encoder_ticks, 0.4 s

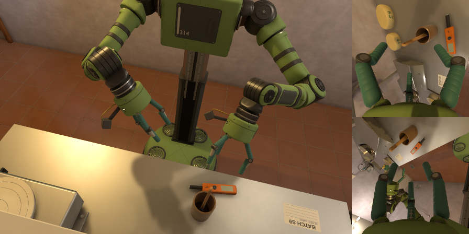R joints 61 20 -32 91 -106 97 62, 545 -29 322, 14 60 -78, -14 -77 -62, 62. L joints 52 46 -45 115 -130 81 -28, 567 171 261, 60 -21 -77, -79 -25 -55, 102. Torso joints 892. Camera 921 77 883, -61 -9 -79, -22 97 6
2743,2271,1679,3083,843,3156,2759,62,2645,2566,1541,3357,570,2974,1734,102,892

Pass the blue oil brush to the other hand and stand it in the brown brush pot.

2742,2271,1679,3084,843,3157,2760,62,2647,2568,1544,3361,575,2980,1735,102,892
